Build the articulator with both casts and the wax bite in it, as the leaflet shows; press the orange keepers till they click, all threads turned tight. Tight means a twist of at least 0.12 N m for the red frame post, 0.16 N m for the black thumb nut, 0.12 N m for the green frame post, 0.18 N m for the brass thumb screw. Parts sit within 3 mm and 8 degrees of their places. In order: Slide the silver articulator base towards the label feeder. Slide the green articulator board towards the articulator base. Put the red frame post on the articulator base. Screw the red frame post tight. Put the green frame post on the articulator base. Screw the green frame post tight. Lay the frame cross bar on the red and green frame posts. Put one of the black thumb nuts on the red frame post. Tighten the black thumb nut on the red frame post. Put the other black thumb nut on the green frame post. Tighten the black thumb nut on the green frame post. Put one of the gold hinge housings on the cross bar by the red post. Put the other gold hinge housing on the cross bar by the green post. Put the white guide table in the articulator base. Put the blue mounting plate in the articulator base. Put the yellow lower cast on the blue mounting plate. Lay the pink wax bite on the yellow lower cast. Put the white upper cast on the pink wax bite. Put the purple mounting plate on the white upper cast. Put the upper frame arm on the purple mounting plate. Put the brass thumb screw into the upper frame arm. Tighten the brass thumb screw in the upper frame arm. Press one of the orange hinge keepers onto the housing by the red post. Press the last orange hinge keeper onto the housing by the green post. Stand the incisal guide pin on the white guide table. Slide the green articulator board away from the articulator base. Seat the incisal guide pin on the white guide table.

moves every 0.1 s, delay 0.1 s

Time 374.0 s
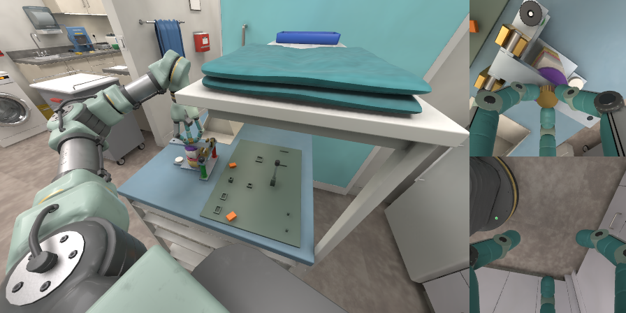C540 R622608210500600500581500441070t500457647i538522647m463521647e617554141 L460587377500600500438500421021t500518646i516491646m484491645e407552338 E534540

hold
L500500499
L500501499500503500500
L500502499500518500500
L499503499500535500500
L499502499500548500500
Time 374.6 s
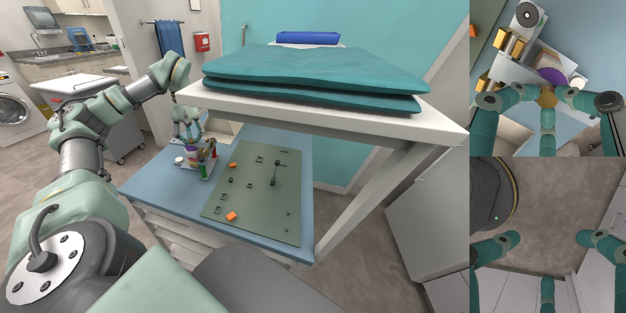C540 R622608211500600500581500441070t500457647i538522647m463521647e617554141 L460588377500600500431500428020t500518646i516491645m484491645e407552338 E534540

L499502499500554500500
L499501499500556500500
L499501499500557500500i489507494
L499502499500557500500
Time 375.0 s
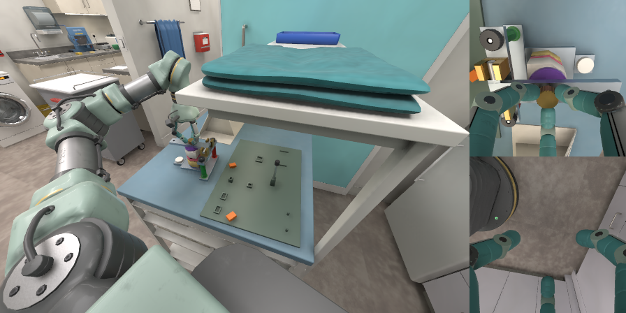C540 R623609211500600500581500441070t500457647i538522647m463521647e617554141 L460588377500600500402500480020t500518646i516491645m484491645e406551338 E534540

L499502499500557500500
L499501499500557500500
L499501499500557500500
L499502499500556501500
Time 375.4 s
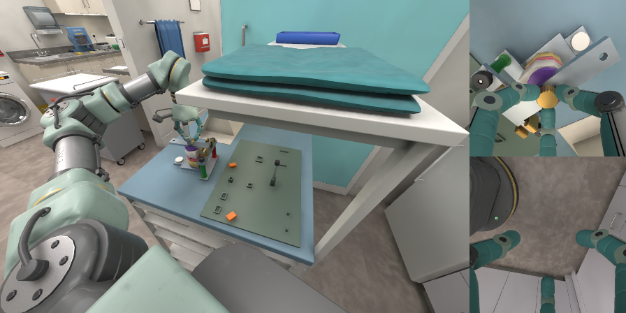C540 R623609211500600500581500441070t500457647i538522647m463521647e617554141 L460588377500600500410500544020t500518646i516491645m484491645e406549337 E534540

L499502499500556501500
L499501499499556501500
L499501499499557500500
L499501499499557500500
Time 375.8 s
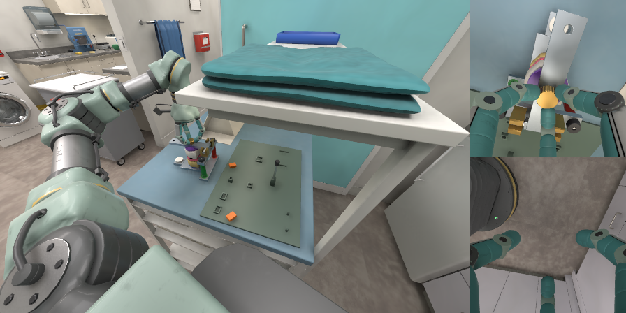C540 R623609211500600500581500441070t500457647i538522647m463521647e617554141 L460588377500600500454500589020t500518646i516491645m484491645e406548337 E534540

L499502499500557500500
L499502499500557500500
L499502499500557500500
L499501499500556500500
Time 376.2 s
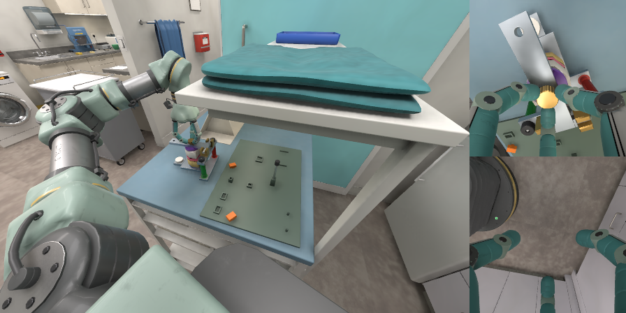C540 R622609211500600500581500441070t500457647i538522647m463521647e617554141 L460588377500600500518500598020t500518646i516491645m484491645e406547337 E534540

L499501499500556500500i490508495m512506494
L499502499500556500500
L499502499500557500500
L498502499500557500500
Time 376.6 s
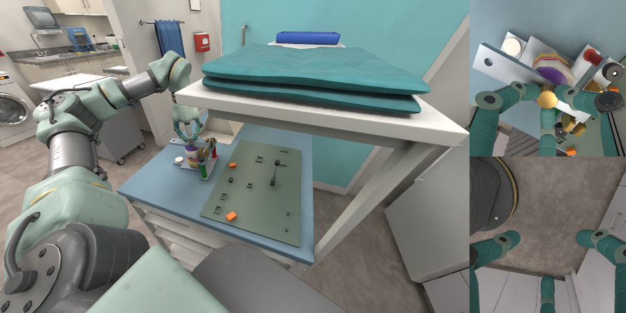C540 R623609211500600500581500441070t500457647i538522647m463521647e617554141 L460588377500600500573500568020t500518646i516491645m484491645e405546337 E534540

L499502499500557500500
L499502499500557501500
L499502499500557501500
L498502499500556501500
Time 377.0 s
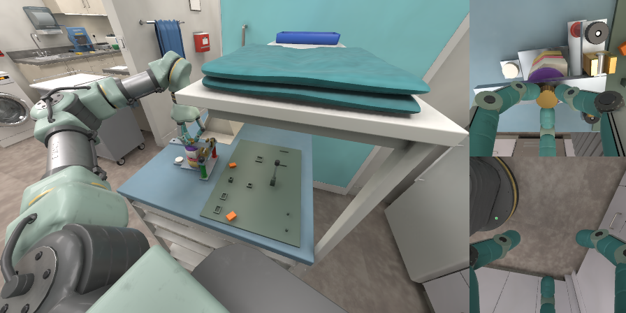C540 R623609211500600500581500441070t500457647i538522647m463521647e617554141 L460588377500600500600500510020t500518646i516491645m485491645e405545336 E534540

L498502499500556500500
L498502499500556500500
L499502499500557500500i488507494m510506495
L499502499499557500500
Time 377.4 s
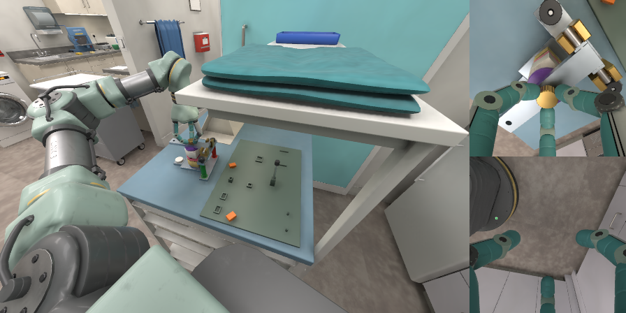C540 R622609211500600500581500441070t500457647i538522647m463521647e617554141 L460588377500600501585500448020t500518646i516491645m485491645e405544336 E534540

L499502499499557500500
L499502500500557500500
L499502499500557500500
L499502499500554501500
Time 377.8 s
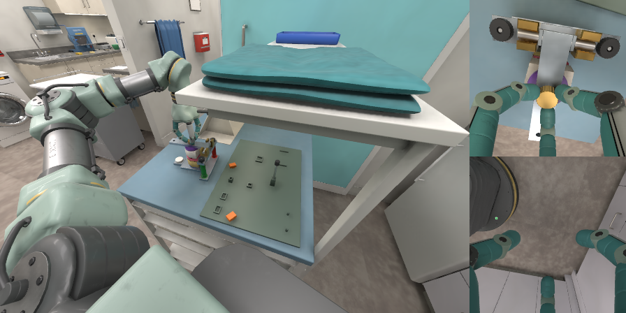C540 R623609211500600500581500441070t500457647i538522647m463521647e617554141 L460588377501600500536500407020t500518645i516491645m484491645e405543336 E534540

L499502499500538501500
L499502499500521500500
hold
hold
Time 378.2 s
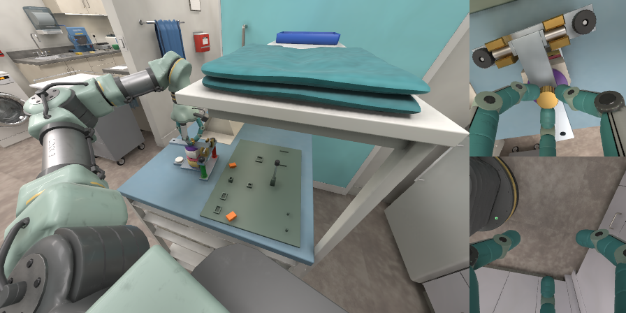C540 R623609211500600500581500441070t500457647i538522647m463521647e617554141 L460588377500600501496501400020t500518645i516491645m484491645e405542335 E534540

hold
L499499499t500493497i491506496m508505496
L499500499t500498499i497502499m503502499
Lt500501500i501500500m499500500
Lt500502500i502499500m498499500
L499500499
hold
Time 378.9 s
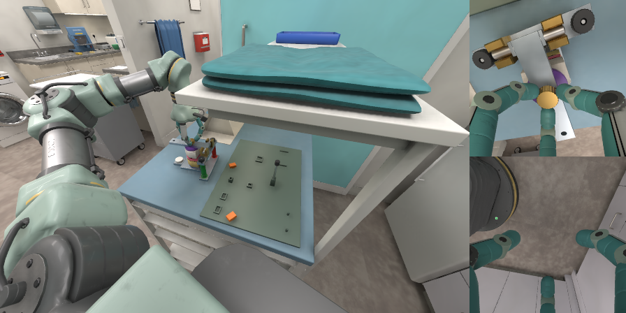C540 R623609211500600500581500441070t500457647i538522647m463521647e617554141 L460588377500600500495500400024t500520646i518490646m482490645e405542335 E534540

hold
L499493499500497500500
L499488499500490500500m501500500
L499487499500471500500
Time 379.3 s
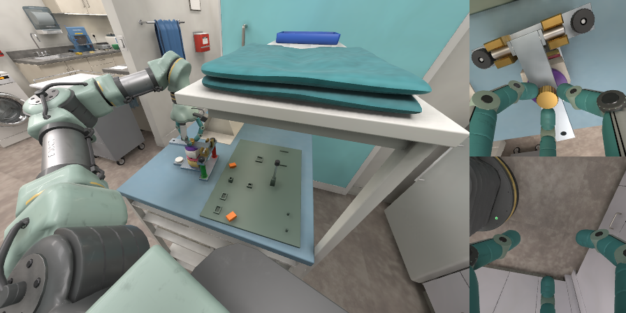C540 R622608211500600500581500441070t500457647i538522647m463521647e617554141 L460587377500600500497500400025t500520646i518489646m482490645e405542335 E534540

L499492499500451500500t500501500
L499497499500436500500t500502501i501499501m499499501
L499499499500431500500t500502501m498499501
L499499499500429500500t500502501i501499501m498499501
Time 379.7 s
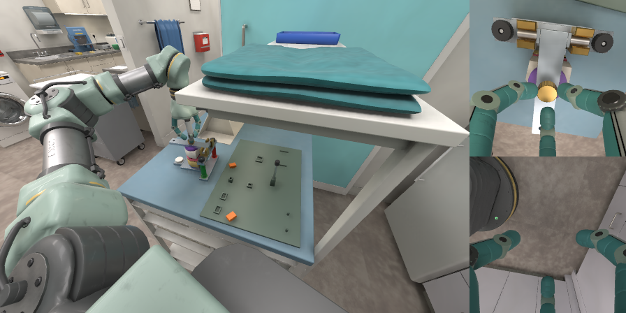C540 R622608211500600500581500441070t500457647i538522647m463521647e617554141 L460585377500600500549500413027t500521646i519489646m482489646e405542335 E534540

L499499499500429500500i501500500
L500498499500428500500t500501500i501500500m499499500
L500499499500428500500
L500498499500428500500
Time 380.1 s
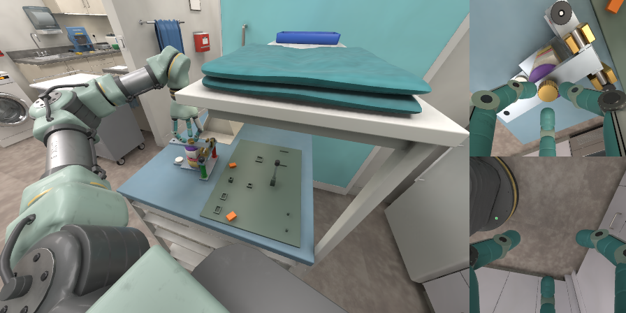C540 R622608211500600500581500441070t500457647i538522647m463521647e617554141 L460585377500600500597500477030t500523647i520489647m481488646e405544336 E534540

L499499499500428500500m499500500
L499499499500429500500
L499499499500429500500
L500499500500429500500
